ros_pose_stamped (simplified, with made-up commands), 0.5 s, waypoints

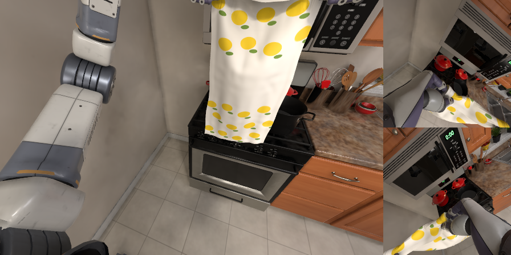R 582 -81 1581, 32 84 -45, 82 -48 -32, 0, tips 16 42 125, 23 54 127, 5 50 126, -12 47 122, -27 49 110. L 584 117 1581, 32 -83 -45, -81 -49 32, 0, tips 15 -37 125, 22 -51 126, 2 -46 125, -12 -47 122, -28 -49 110. Base. Head 19 41. Camera 129 28 1547, 71 25 -65, 33 -94 0
right_pose: {position: {x: 0.5817, y: -0.0810, z: 1.5808}, orientation: {x: -0.776, y: -0.348, z: -0.371, w: 0.372}}
right_gripper: {position: 0.0000}
right_thumb: {thumb_x: 0.0160, thumb_y: 0.0421, thumb_z: 0.1255}
right_index: {index_x: 0.0230, index_y: 0.0544, index_z: 0.1268}
right_middle: {middle_x: 0.0052, middle_y: 0.0504, middle_z: 0.1257}
right_ring: {ring_x: -0.0125, ring_y: 0.0474, ring_z: 0.1220}
right_little: {little_x: -0.0272, little_y: 0.0489, little_z: 0.1096}
left_pose: {position: {x: 0.5837, y: 0.1169, z: 1.5806}, orientation: {x: 0.778, y: -0.345, z: 0.371, w: 0.372}}
left_gripper: {position: 0.0000}
left_thumb: {thumb_x: 0.0154, thumb_y: -0.0373, thumb_z: 0.1249}
left_index: {index_x: 0.0218, index_y: -0.0505, index_z: 0.1257}
left_middle: {middle_x: 0.0025, middle_y: -0.0462, middle_z: 0.1248}
left_ring: {ring_x: -0.0124, ring_y: -0.0473, ring_z: 0.1219}
left_little: {little_x: -0.0276, little_y: -0.0489, little_z: 0.1096}
base: {forward: 0.0000, left: 0.0000, turn_left: 0.000}
head: {pan: 0.337, tilt: 0.714}

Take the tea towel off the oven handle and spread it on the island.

right_pose: {position: {x: 0.5817, y: -0.0811, z: 1.5931}, orientation: {x: -0.776, y: -0.348, z: -0.372, w: 0.372}}
right_thumb: {thumb_x: 0.0197, thumb_y: 0.0775, thumb_z: 0.1070}
right_index: {index_x: 0.0186, index_y: 0.0317, index_z: 0.1166}
right_middle: {middle_x: 0.0051, middle_y: 0.0409, middle_z: 0.1207}
right_little: {little_x: -0.0270, little_y: 0.0497, little_z: 0.1095}
left_pose: {position: {x: 0.5836, y: 0.1169, z: 1.5919}, orientation: {x: 0.778, y: -0.345, z: 0.371, w: 0.372}}
left_thumb: {thumb_x: 0.0190, thumb_y: -0.0715, thumb_z: 0.1080}
left_index: {index_x: 0.0185, index_y: -0.0295, index_z: 0.1159}
left_middle: {middle_x: 0.0045, middle_y: -0.0384, middle_z: 0.1200}
left_ring: {ring_x: -0.0124, ring_y: -0.0474, ring_z: 0.1219}
left_little: {little_x: -0.0279, little_y: -0.0498, little_z: 0.1095}
